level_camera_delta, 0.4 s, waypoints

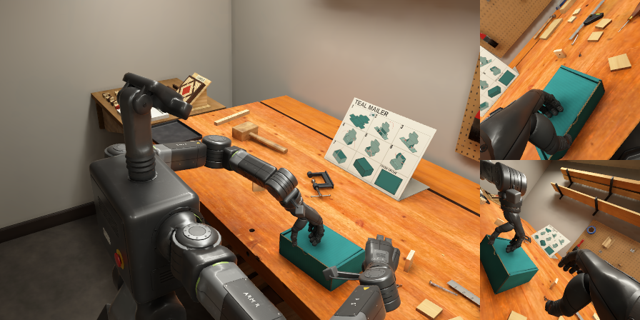R 325 742 861, 18 82 55, 26 -58 78, 70, tips 15 4 124, 21 89 125, 4 89 126, -13 90 121, -28 91 109. L 194 838 1071, -12 99 -3, -95 -12 -28, 47, tips 14 -15 124, 21 -77 126, 4 -77 125, -12 -79 122, -27 -81 109. Base. Camera 934, 0 46 89, 100 0 0

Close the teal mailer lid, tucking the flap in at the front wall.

R500500500500500500501t500500500i500500500m500500500r500500500l500501500 L498497500500500502510t501506500i502492500m500492500r500493500l500493500 B500500500
